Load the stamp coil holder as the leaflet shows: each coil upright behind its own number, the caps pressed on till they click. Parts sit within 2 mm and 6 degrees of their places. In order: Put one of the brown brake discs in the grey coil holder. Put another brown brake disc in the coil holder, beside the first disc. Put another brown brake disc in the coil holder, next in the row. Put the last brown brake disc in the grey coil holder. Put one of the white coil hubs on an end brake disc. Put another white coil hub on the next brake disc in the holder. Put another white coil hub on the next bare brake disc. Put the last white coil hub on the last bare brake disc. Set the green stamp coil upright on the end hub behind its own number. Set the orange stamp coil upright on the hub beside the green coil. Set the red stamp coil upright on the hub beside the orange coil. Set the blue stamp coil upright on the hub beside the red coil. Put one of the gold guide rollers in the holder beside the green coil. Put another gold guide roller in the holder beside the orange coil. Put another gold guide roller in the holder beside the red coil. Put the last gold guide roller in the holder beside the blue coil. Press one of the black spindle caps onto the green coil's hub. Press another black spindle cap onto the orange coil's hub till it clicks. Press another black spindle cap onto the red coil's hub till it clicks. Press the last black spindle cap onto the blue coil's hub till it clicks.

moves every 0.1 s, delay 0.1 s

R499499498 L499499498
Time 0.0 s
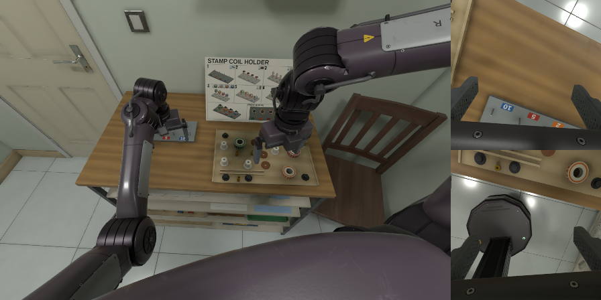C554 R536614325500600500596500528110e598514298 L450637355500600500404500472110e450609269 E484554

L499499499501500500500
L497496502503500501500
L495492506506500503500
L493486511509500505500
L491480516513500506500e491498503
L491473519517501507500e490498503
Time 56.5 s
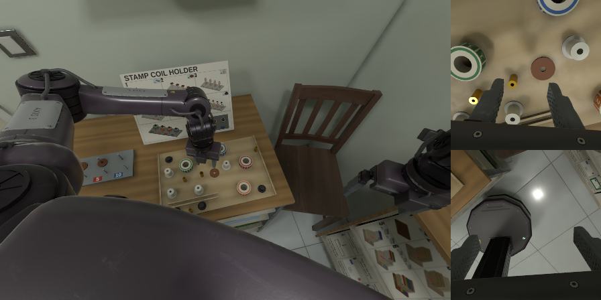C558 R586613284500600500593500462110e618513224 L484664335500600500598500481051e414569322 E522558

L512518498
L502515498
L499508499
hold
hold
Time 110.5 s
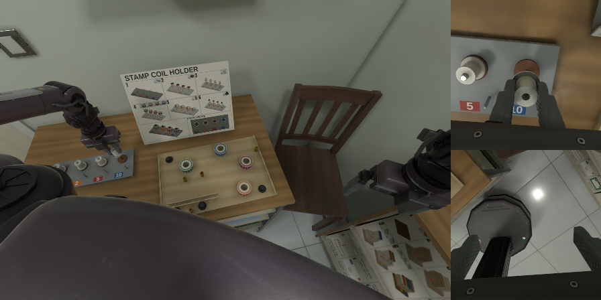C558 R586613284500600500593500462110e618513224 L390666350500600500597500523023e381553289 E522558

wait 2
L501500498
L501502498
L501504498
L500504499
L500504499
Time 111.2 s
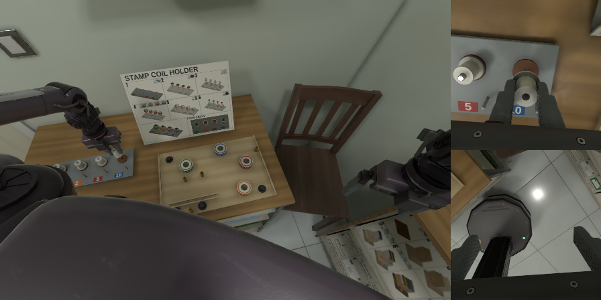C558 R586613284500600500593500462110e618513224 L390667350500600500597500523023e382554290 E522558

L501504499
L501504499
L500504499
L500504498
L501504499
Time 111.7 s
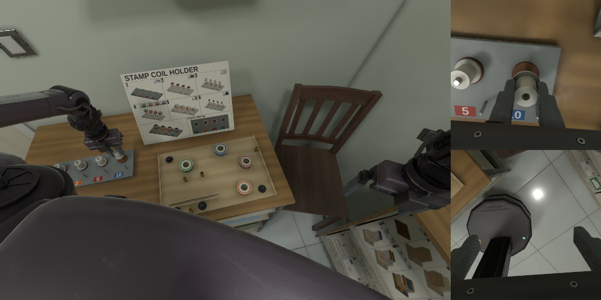C558 R586613284500600500593500462110e618513224 L390670350500600500597500523023e382555291 E522558

L501504499
L500504498
L500504498
L501504499
L501504499
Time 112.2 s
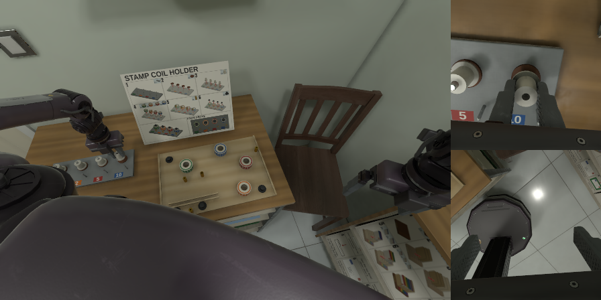C558 R586613284500600500593500462110e618513224 L390673350500600500597500523023e383556292 E522558

L500504499
L500504499
L501503499
L501502498500500500513
hold
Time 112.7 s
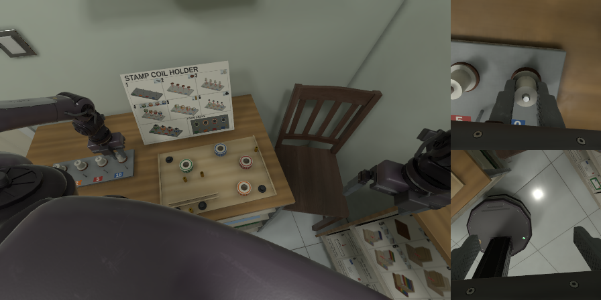C558 R586613284500600500593500462110e618513224 L390676350500600500597500523023e384557294 E522558

hold
hold
hold
hold
hold
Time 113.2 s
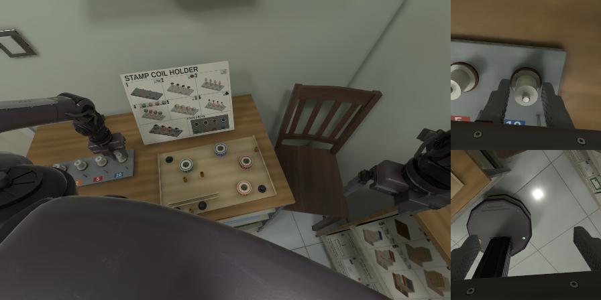C558 R586613284500600500593500462110e618513224 L390676350500600500597500523036e384557294 E522558

hold
L501488499
L501477499500500500529
L503473498
L509474498
L523480496
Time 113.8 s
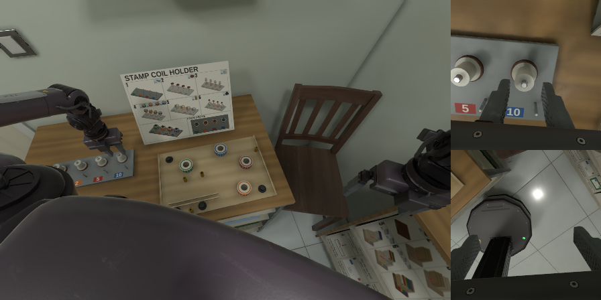C558 R586613284500600500593500462110e619513224 L391667349500600500597500523036e382554290 E522558

L537486495
L545492493
L550496493
L551499492
L551499492
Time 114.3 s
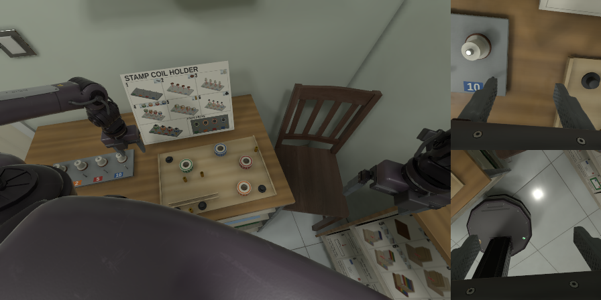C558 R586613284500600500593500462110e618513224 L413662347500600500597500523065e382554291 E522558

L550499492e511507521
L550499493501501500500e514506523
L550499494
L550501492500500500500
L549503492
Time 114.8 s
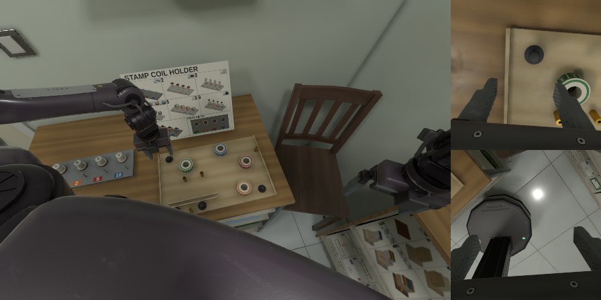C558 R586613284500600500593500462110e618513224 L441662344500600501598500522065e388557301 E522558

L545508493
L534515495
L522519496
L510518497
L502513498
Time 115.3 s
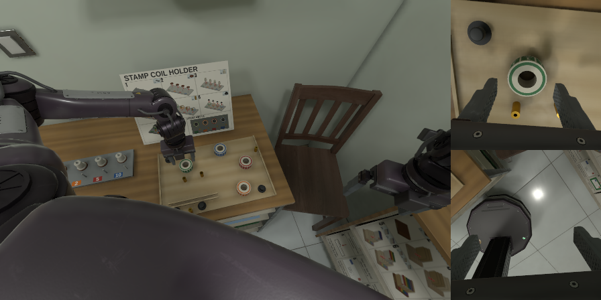C558 R586613284500600500593500462110e618513224 L459669341500600500597500522065e399564313 E522558

L499507498
hold
hold
hold
hold
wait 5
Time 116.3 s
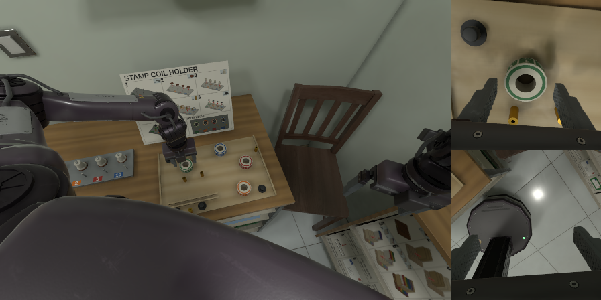C558 R586613284500600500593500462110e618513224 L459672341500600500597500522065e401566313 E522558

L499500500
hold
hold
hold
L500507498
L501514498
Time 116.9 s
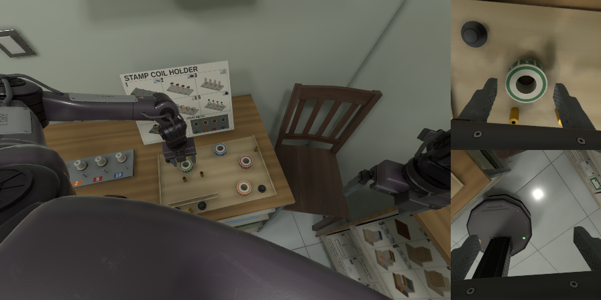C558 R586613284500600500593500462110e618513224 L459672341500600500597500522065e401566313 E522558

L501515498
L500512499
L500508499
hold
hold
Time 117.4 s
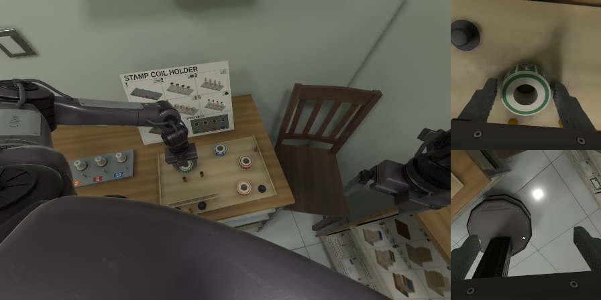C558 R586613284500600500593500462110e618513224 L460679341500600500597500522065e403569314 E522558

L499498499500500500460
L499499499500500500460
L500499499500500500460
hold
L500499499500500500460
L500499499500500500490
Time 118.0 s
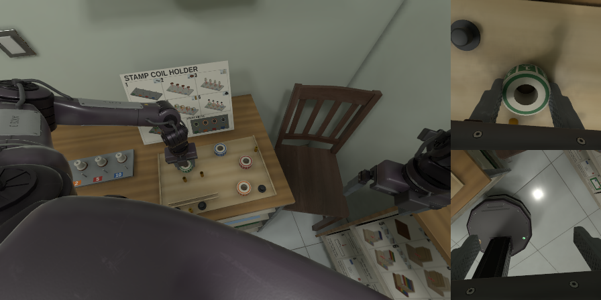C558 R586613284500600500593500462110e618513224 L459679341500600500597500522050e403569314 E522558

L500499499500500500490
L500499499501500500490
Le503498503
hold
hold
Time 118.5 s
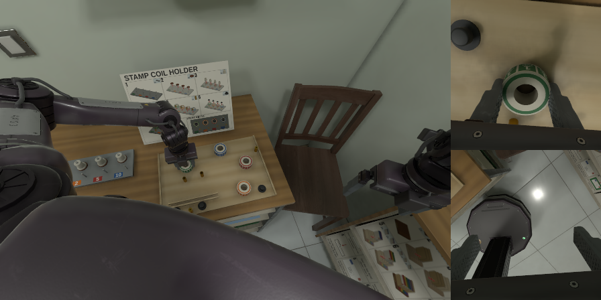C558 R586613284500600500593500462110e618513224 L459679341500600501597500522049e403568315 E522558

hold
hold
L500488499
L499476499
L496466499
L490463499
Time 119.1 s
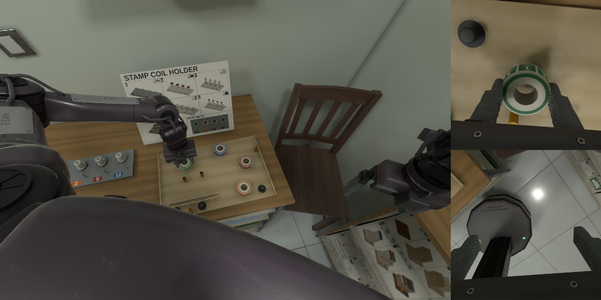C558 R586613284500600500593500462110e618513224 L459672341500600501598500522049e401566314 E522558

L478468498
L465477498500500501500
L456487497501500501500
L451494497
L448498497501500500500
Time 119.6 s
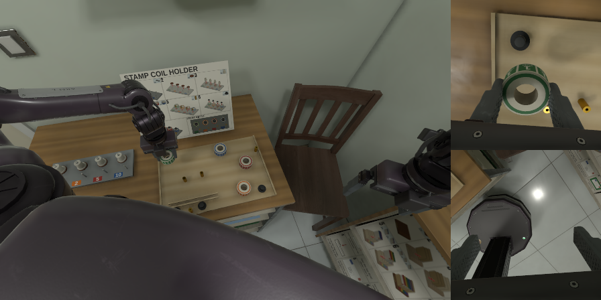C558 R586613284500600500593500462110e618513224 L442659340499600502598501522049e390558303 E522558

L449499497
L449500497501500500500
L449500497502500501500
L450499497
L450499497501499501500
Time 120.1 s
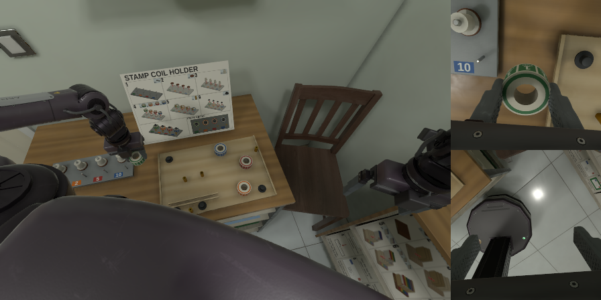C558 R586613284500600500593500462110e618513224 L414660339499600504598500522049e380551286 E522558

L450499497502499500500
L450499497502500500500e494494480
L449498497e496497484
L450498497501500501500e498497490
L450499496502500501500e499496493
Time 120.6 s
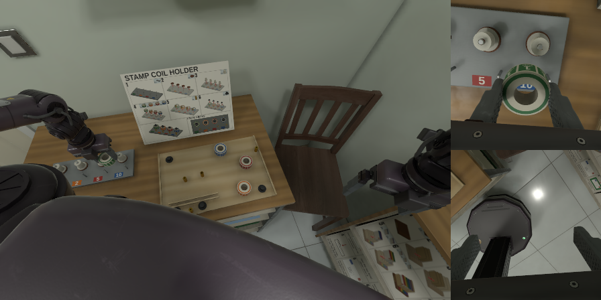C558 R586613285500600500593500462110e619513224 L386660338499600506597500523049e377547274 E522558

L450499497e499498495
L449499497e500500500
L450499497501500501500e500501502
L450499496502500501500
L450498497
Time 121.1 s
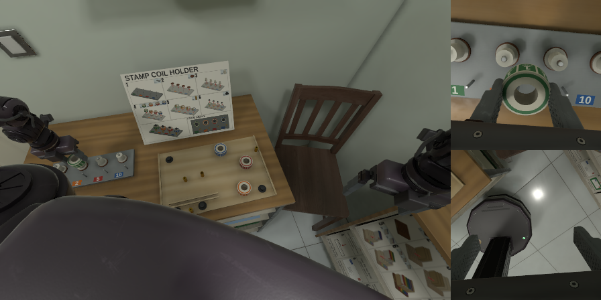C558 R586613285500600500593500462110e619513224 L358660337498600508597500522049e376547272 E522558

L451500497
L455503497501499501500
L464507498
L474510498
L486511498
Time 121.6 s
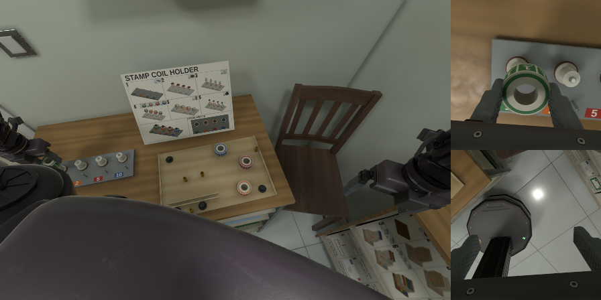C558 R586613285500600500593500462110e619513224 L334663336498599510597500523049e378550280 E522558

L496510498
L501506499
hold
hold
hold
hold
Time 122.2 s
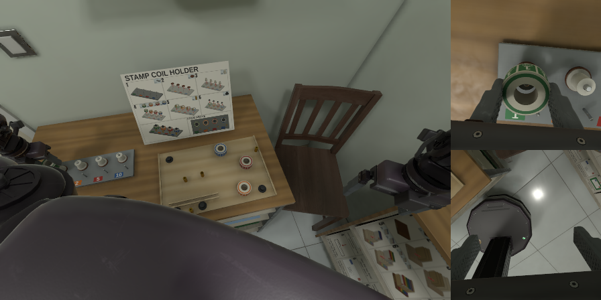C558 R586613284500600500593500462110e619513224 L332667336497599510597501523049e380552284 E522558

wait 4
L501498498
hold
hold
hold
L501500499
L501502499
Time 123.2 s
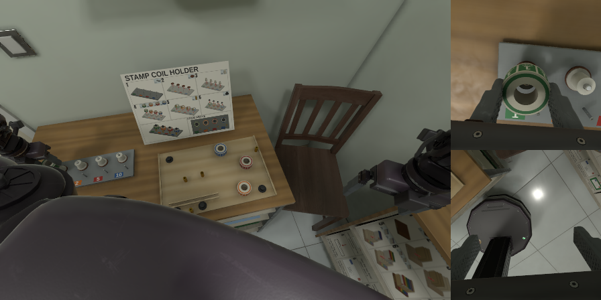C558 R586613284500600500593500462110e619513224 L332666336497599510597501523049e380552284 E522558

L501504498
L501504498
L501503499
L501502499
L501501499
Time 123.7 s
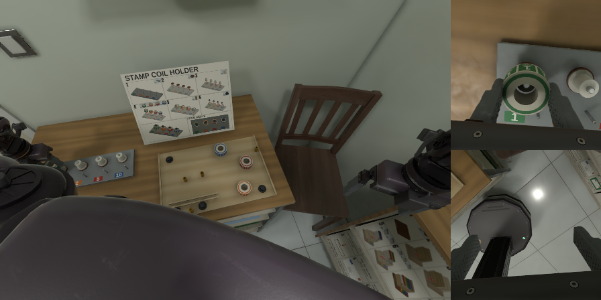C558 R586613284500600500593500462110e619513224 L332669336497599510597501523049e380553285 E522558

L501501500
L500501500499501500500
L500501499498501499500
L501501499496500499500
L501502499495500499500
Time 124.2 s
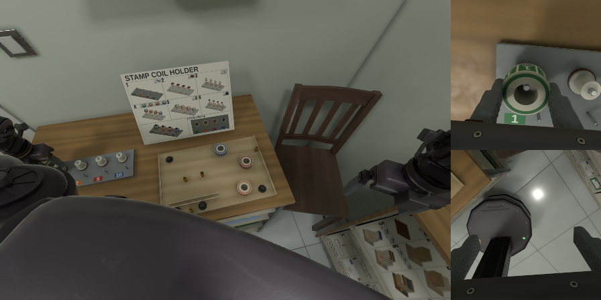C558 R586613285500600500593500462110e619513224 L332670336498600508597500522049e381555288 E522558

L500502499496500499500
L500503499496500499500
L501504499497500499500
L501504499498500500500
L501504498
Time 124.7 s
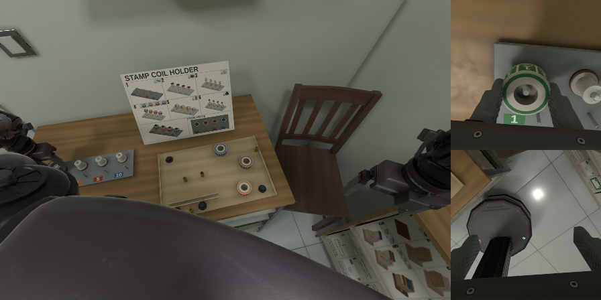C558 R586613284500600500593500462110e619513224 L332673336500600500597500523049e384560294 E522558

L500504498
L501504499
L501504499
L501503499
hold
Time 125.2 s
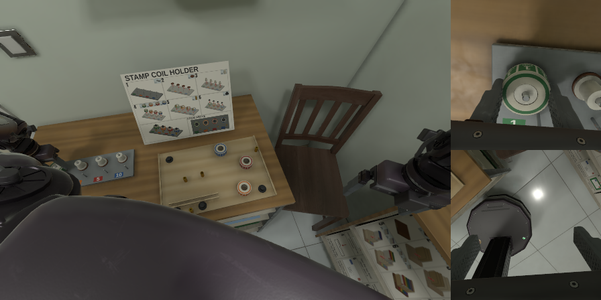C558 R586613284500600500593500462110e619513224 L332676336500600499597500522049e386562295 E522558

hold
hold
L501498498501500500505
hold
L501499499500500500509
hold
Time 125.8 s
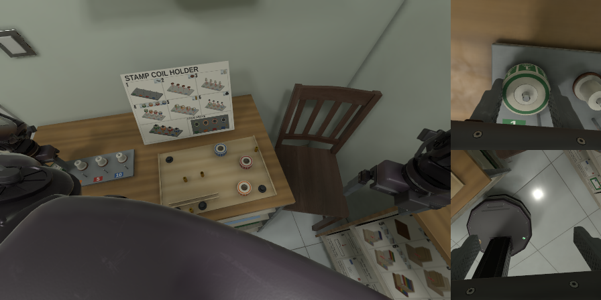C558 R586613284500600500593500462110e619513224 L332676336500600500597500522049e385562295 E522558

L501499499500500500510
hold
L500498498500500500505
hold
hold
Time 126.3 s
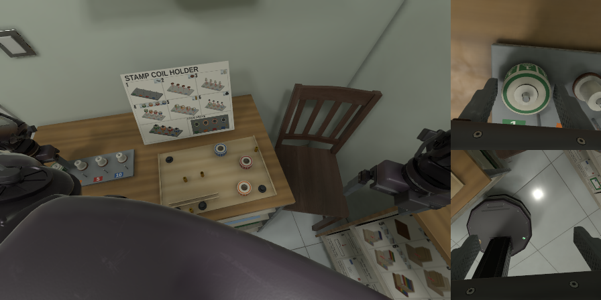C558 R586613284500600500593500462110e619513224 L332676336500600500597500522065e386562295 E522558

L501499499
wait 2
L500486499
L501474499
L508470498
L518473496
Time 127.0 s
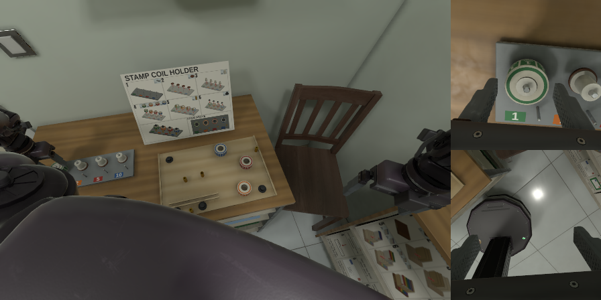C558 R586613284500600500593500462110e619513224 L332669336500600500597500523065e384559293 E522558

L532481494
L545488493
L552493494
L554497494
L555499494
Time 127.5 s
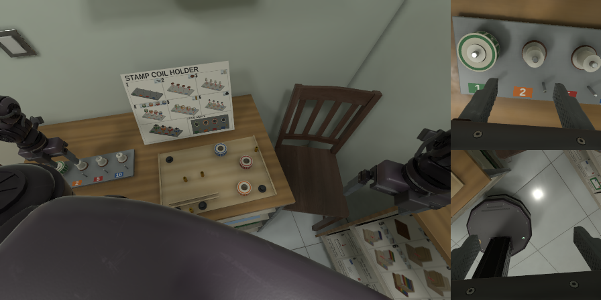C558 R586613285500600500593500462110e619513224 L354662334499600500597501522065e377550278 E522558

L555500493
L554500492
L554499492e499503495
L554499493
L555499493
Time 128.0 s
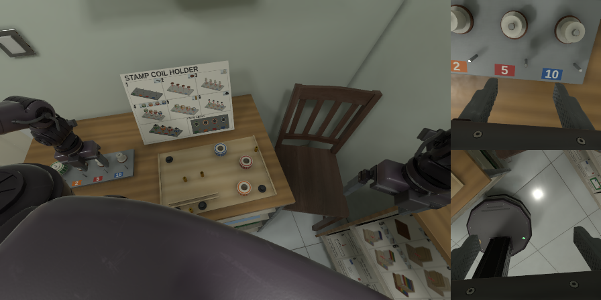C558 R586613285500600500593500462110e618513224 L383661331499600500597501522065e376548271 E522558

L555499493
L554499494
L554500493
L554500492
L554499493
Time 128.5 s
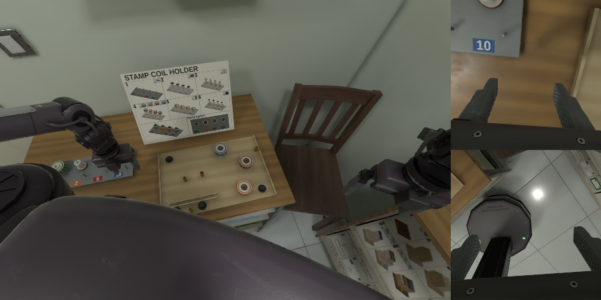C558 R586613285500600500593500462110e618513224 L413661328500600500597500523065e377549277 E522558

L555499493
L554499493
L554499493
L554499493e524512541
L554499493e529511543
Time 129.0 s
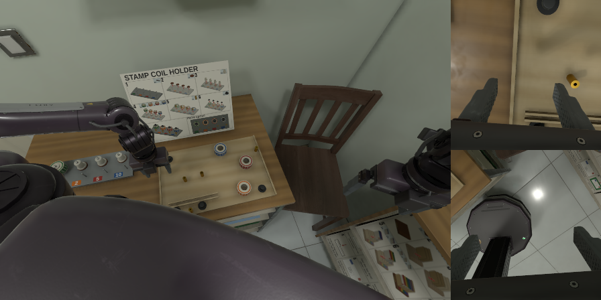C558 R586613285500600500593500462110e618513224 L443661324500600500597500523065e383555294 E522558

L554499494e534511543
L554500493e539511542
L554499493
L554499493
L553499492
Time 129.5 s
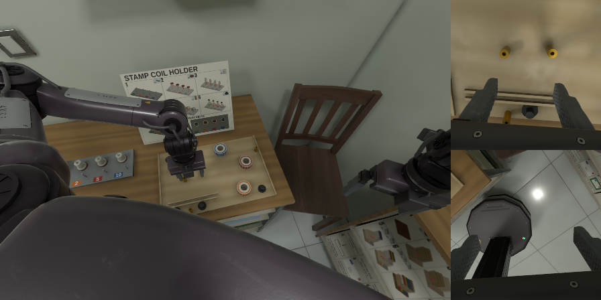C558 R586613284500600500593500462110e618513224 L472661321500600500597500522065e403561316 E522558

L553500492
L554499493
L554499493e558501519
L553502493e560496515
L550506495e555501508
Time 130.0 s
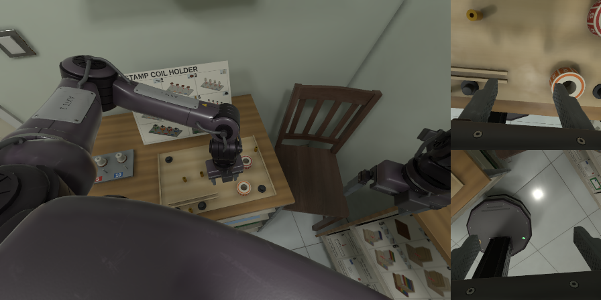C558 R586613284500600500593500462110e618513224 L502662318500600500597500522065e432567329 E522558

L539514495
L526520496
L512519498
L502515499
L498508500
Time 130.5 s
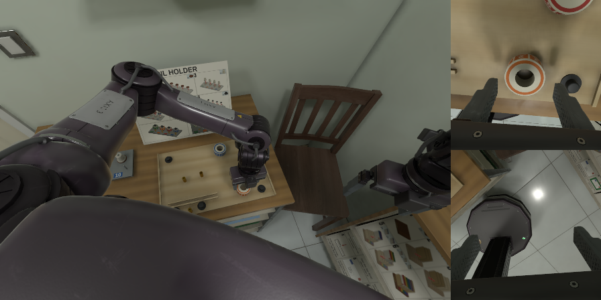C558 R586613284500600500593500462110e617513224 L517670316499600500597501522065e452571331 E522558

L498502500
hold
hold
hold
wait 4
L498500499
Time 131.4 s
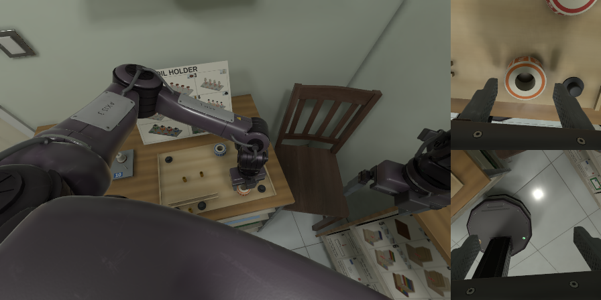C558 R586613284500600500593500462110e618513224 L518672316500600500597500522065e452572330 E522558

L497500500
hold
hold
hold
L499507499
L499515499
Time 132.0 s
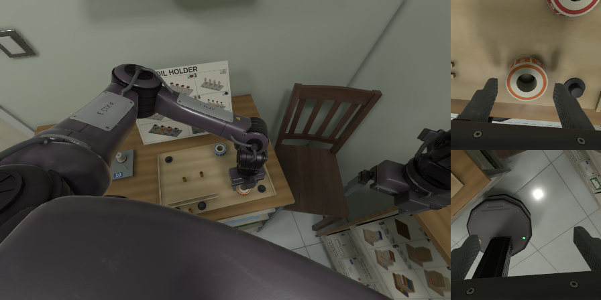C558 R586613284500600500593500462110e618513224 L517672316500600500597500522065e452572330 E522558

L499517499
L499514499
L499508499
hold
hold
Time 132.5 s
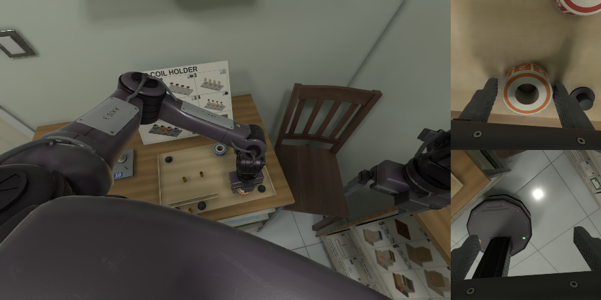C558 R586613284500600500593500462110e618513224 L517679316500600500597501522065e453576329 E522558

L499499500500500500460
L499499500500500500460
L499499499501500500460
hold
L499500499500500500460
L499500500500500500490
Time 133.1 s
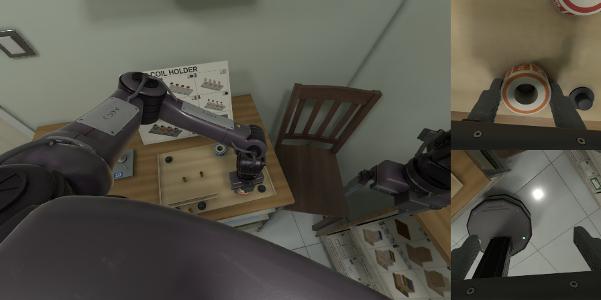C558 R586613284500600500593500462110e618513224 L517679316499600500597500522053e453576329 E522558

L499500500500500500490
L499500500500500499490
hold
L499500500500500500500
hold
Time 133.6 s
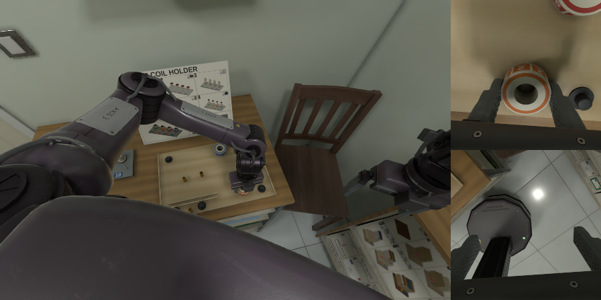C558 R586613284500600500593500462110e618513224 L517679316500600500597500522052e453576329 E522558

hold
hold
L499488499
L498475499
L492465500
L483462501
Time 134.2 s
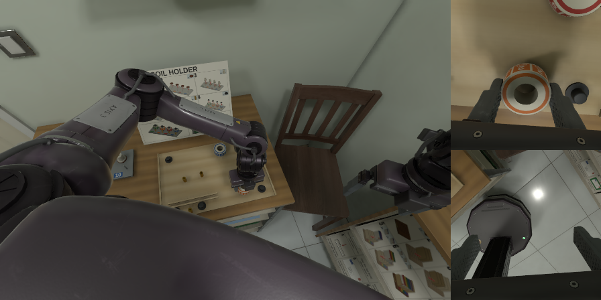C558 R586613284500600500593500462110e618513224 L517674316500600500597500522052e452573330 E522558

L471468503501500500500
L459478505e462482500
L452489507
L448496507500500501500
L447499506501500501500
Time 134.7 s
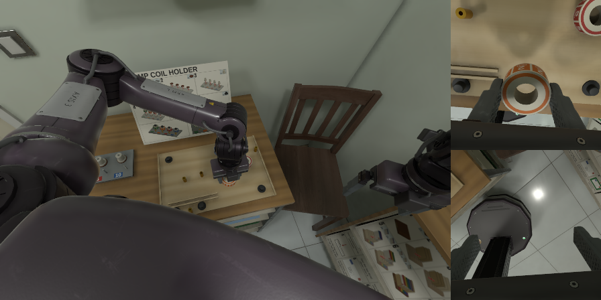C558 R586613284500600500593500462110e618513224 L500660319500600501597500522052e433564330 E522558

L448499506
L448500507
L448500507501500500500
L448500506
L448500506501500501500
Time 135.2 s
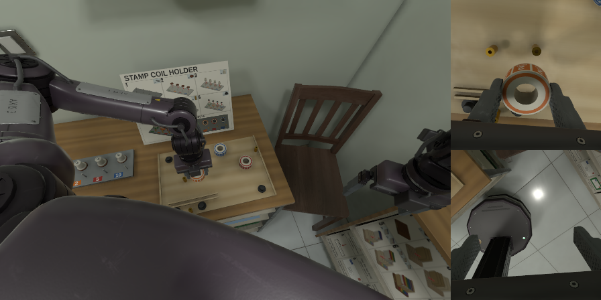C558 R586613284500600500593500462110e618513224 L472660323499600503597500522052e405560318 E522558

L448499506501500501500
L449499506
L448500507501500500500
L448500507502500500500
L449499506
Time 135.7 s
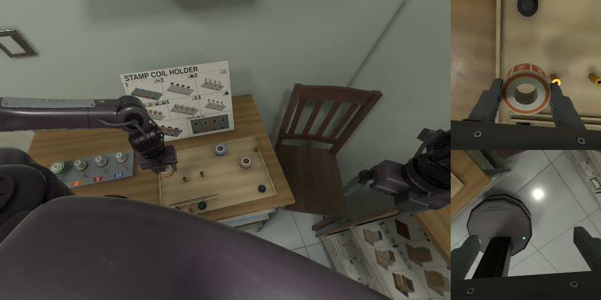C558 R586613284500600500593500462110e618513224 L443660327499600504597500522052e385555296 E522558

L449499507501500501500
L449499507501500501500e488496467
L449499507e491498470
L449499506501500500500e493498474
L449499506502500501500
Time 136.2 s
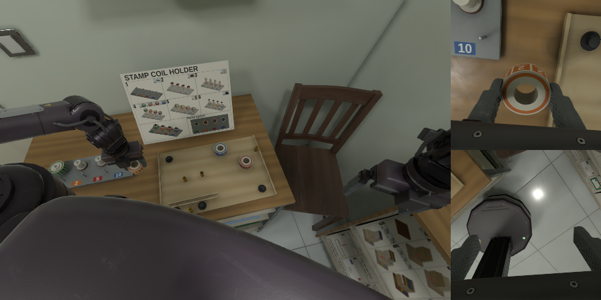C558 R586613284500600500593500462110e618513224 L415659331498600506597500522052e377551277 E522558

L449499506
L449499507
L449499506501500500500
L449499506e499500496
L449499506501500501500e499502499
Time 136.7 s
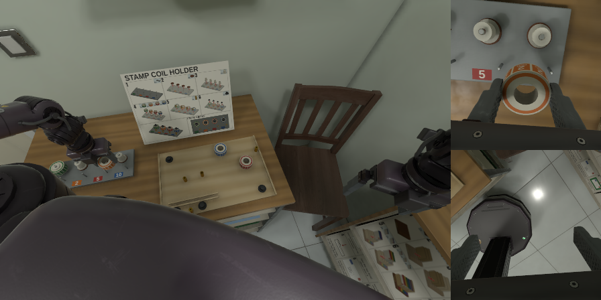C558 R586613285500600500593500462110e618513224 L387660335498600508598500522052e375549269 E522558

L450499506
L451500506501500501500
L453502506
L461506504
L472509504
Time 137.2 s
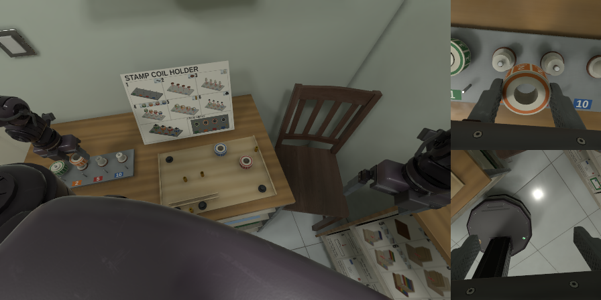C558 R586613285500600500593500463110e619513224 L359661339498600509598500522052e376550272 E522558

L485512501501499501500
L496511499
L501506498501500500500
L501501498
hold
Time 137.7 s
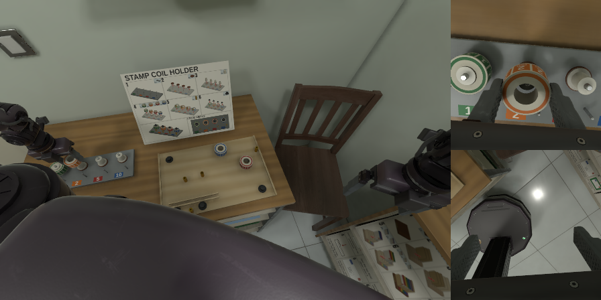C558 R586613284500600500593500462110e619513224 L351666340497599510597500523052e377551278 E522558

hold
hold
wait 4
L501498498
L502498498
hold
